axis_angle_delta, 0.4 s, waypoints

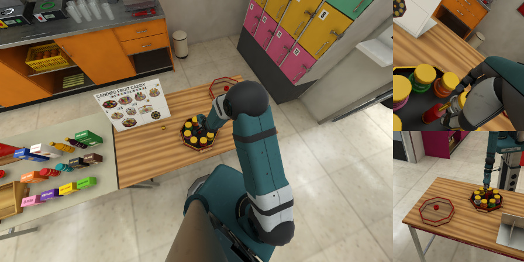R 305 453 128, -6 5 -100, 59 81 0, 29, tips 15 17 125, 15 77 125, 6 44 75. Base. Head 40 66. Camera -14 212 927, 31 26 -91, 64 -77 0

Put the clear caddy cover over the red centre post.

position: 7.0 -2.3 3.3; rotation: -0.54 -0.65 -0.54 4.5; gripper: 2.9; thumb: 0.0 0.0 0.0; index: 0.0 0.0 0.0; middle: 0.0 0.0 -0.1
base: 0.0 0.0 0.0
